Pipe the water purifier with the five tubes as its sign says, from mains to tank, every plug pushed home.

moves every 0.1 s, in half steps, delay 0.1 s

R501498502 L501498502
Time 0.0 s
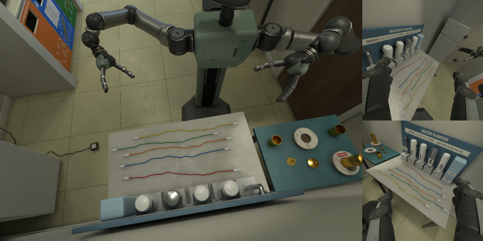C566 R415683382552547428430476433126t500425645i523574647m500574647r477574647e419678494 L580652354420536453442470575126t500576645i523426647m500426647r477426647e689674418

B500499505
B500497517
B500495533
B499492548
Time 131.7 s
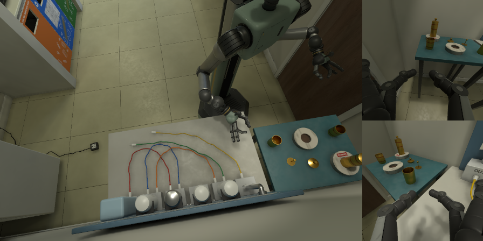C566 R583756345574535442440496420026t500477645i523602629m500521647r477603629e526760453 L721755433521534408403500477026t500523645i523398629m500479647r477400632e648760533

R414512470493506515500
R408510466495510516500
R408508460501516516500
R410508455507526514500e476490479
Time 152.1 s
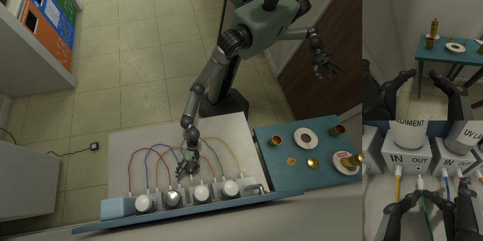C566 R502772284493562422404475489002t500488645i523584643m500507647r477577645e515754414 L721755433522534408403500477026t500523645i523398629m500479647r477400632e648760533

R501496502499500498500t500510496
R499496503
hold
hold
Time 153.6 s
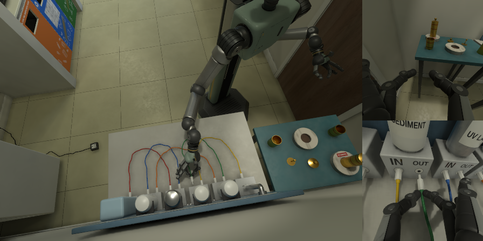C566 R502772282492561421403476491002t500488645i523584643m500507647r477578645e515754413 L721755433522534408403500477026t500523645i523398629m500479647r477400632e648760533

R504496482498502501500
R504498482
R506498481
R507496478t500511495m500483491
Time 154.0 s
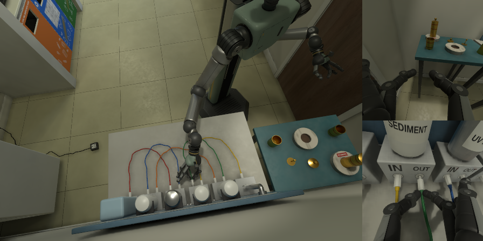C566 R503772277491561421403476492002t500488645i523584643m500507647r477578645e516754410 L721755433521534408403500477026t500523645i523398629m500479647r477400632e648760533

R509500476t500513494m500480489
R509502471t500515493m500477487
R509500465t500516493m500474486
R507500466t500518491m500471483
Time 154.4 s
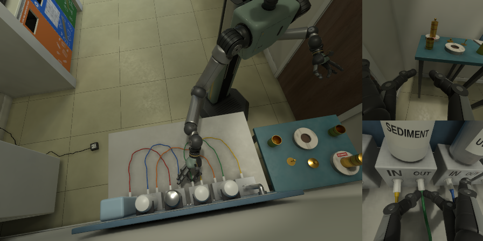C566 R504773274491561421403476492001t500489644i523584643m500507646r477578645e516753407 L721755434521533408403500477026t500523645i523398629m500479647r477400632e648760533

R508502468i500505497
R505502471t500518491m500470482
R502502482t500519491m500469482e494496496
R501502496e492500507
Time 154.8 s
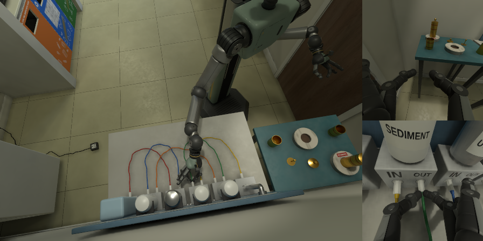C566 R504772274491561422403475492000t500490643i523587641m500507646r477578645e516752405 L721754434521533408403500477026t500523645i523398629m500479647r477400632e648760533

R498500507
R496500514
R498500513
Rm500469481
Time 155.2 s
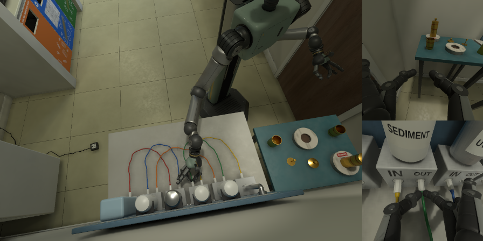C566 R504772275492560421403476492000t500489644i523589640m500507647r477578645e515753408 L721755433522534408403500477026t500523645i523398629m500479647r477400632e648760533

hold
hold
R500500506t500517491i500501499m500473483r500502499
R500498506t500506496i500504497m500488492r500511494
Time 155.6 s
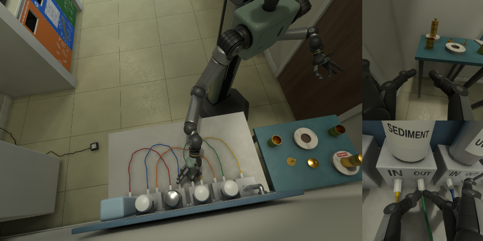C566 R504772275492560420403476492000t500489644i523589640m500507647r477578645e515753408 L721755433522534408403500477026t500523645i523398629m500479647r477400632e648760533

R499496509t500493500i500512491m500507499r500514492
R498492511t500489500m500514500r500517489
R497480516t500488501m500516502r500515489
R498468520t500492501m500510501
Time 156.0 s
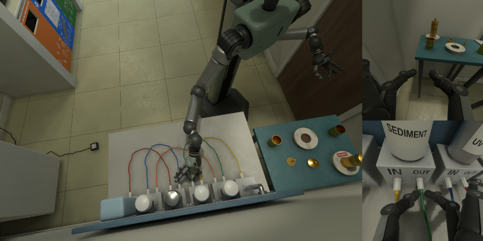C566 R503771276491560421403476492015t500483644i523598634m500515646r477594636e515753409 L721755433521534408403500477026t500523645i523398629m500479647r477400632e648760533

R497452528i500504496r500506495
R495436540t500499500i500503497e501502504
R490428550i500503497e503502501
R490430556i500504496e507502496
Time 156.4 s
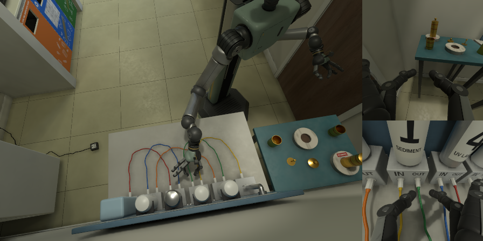C566 R502760283491560421403475492027t500477645i523600632m500521646r477602629e516754410 L721755433522534408403500477026t500523645i523398629m500479647r477400632e648760533

R490434558e507498489
R490438556e497492486
R490452546e478484493
R492466532e463480502
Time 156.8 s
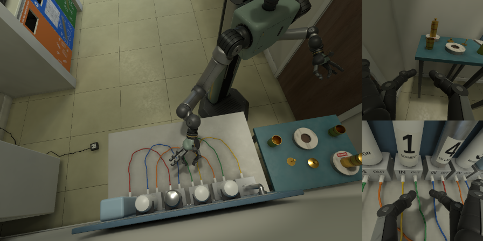C566 R500747295491560421403475492026t500477645i523600632m500521646r477602629e517754409 L721755433522534408403500477026t500523645i523398629m500479647r477400632e648760533

R495482516e472484503
Re487492500
R503498501
hold
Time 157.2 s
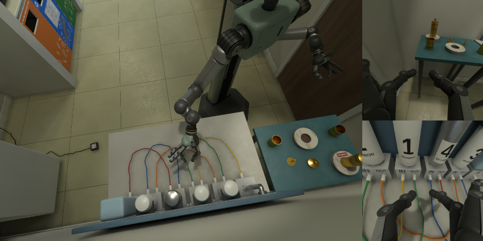C566 R499744298491561421403476492026t500477645i523600632m500521646r477602629e511751410 L721755433522534408403500477026t500523645i523398629m500479647r477400632e648760533

hold
hold
hold
hold
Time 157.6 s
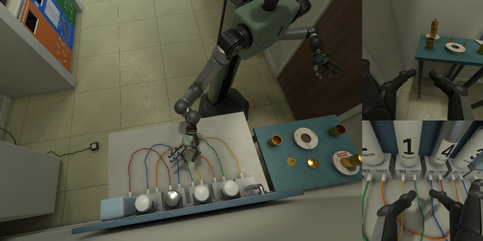C566 R500744298491561421403476492026t500477645i523600632m500521646r477602629e511751410 L721755433522534408403500477026t500523645i523398629m500479647r477400632e648760533

hold
hold
hold
hold
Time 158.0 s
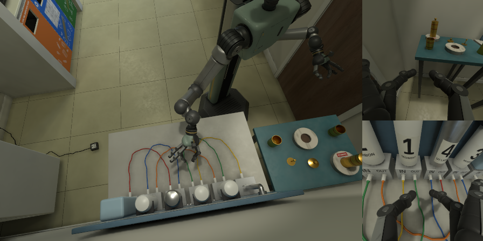C566 R500744298491561421403476492026t500477645i523600632m500521646r477602629e511751410 L721755433522534408403500477026t500523645i523398629m500479647r477400632e648760533

done
